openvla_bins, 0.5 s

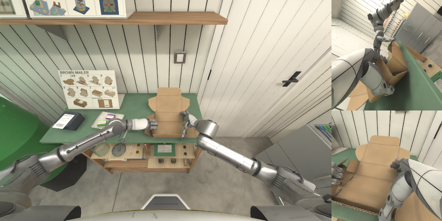R 97 97 758, -53 49 69, 8 -79 61, 104, tips 6 -37 117, 24 134 118, 9 138 116, -13 134 117. L -95 116 764, 40 24 89, -91 26 33, 52, tips 13 -15 134, 25 -84 135, 6 -82 135, -11 -78 131. Base. Head 0 48. Camera 695, 0 -67 -74

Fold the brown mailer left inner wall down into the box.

131 129 122 135 129 129 255 128 129 128 128 128 129 128 128 128 128 127 129 128 128 128 128 128 128 120 128 128 128 128 128 128 128 128 128 128 128 128 128 128 128 128 128
